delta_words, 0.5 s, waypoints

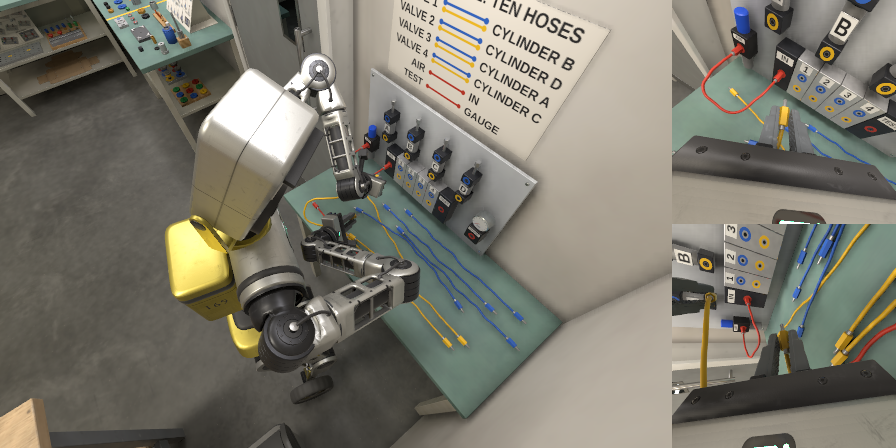R 8 883 577, 55 39 74, 16 82 -55, 14. L 87 782 663, 40 62 68, 86 0 -50, 14. Base. Camera 986, -4 84 53, 100 5 0

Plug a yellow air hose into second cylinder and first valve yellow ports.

R right 56 down 3 away 82 tipaway 11 ccw 13 tipleft 5 close 14 L right 29 up 20 away 23 cw 15 close 14 B500500500
